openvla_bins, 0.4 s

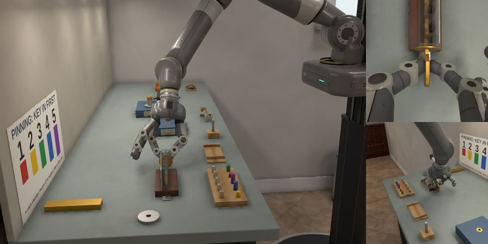R -53 99 1190, -5 97 -23, -100 -5 -2, 0, tips 0 -13 175, 30 95 176, 0 10 177, -30 95 176. Base. Camera 504, -3 -95 -30

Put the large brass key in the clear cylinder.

129 130 121 129 128 128 0 128 128 128 128 128 128 128 128 128 128 128 128 128 128 128
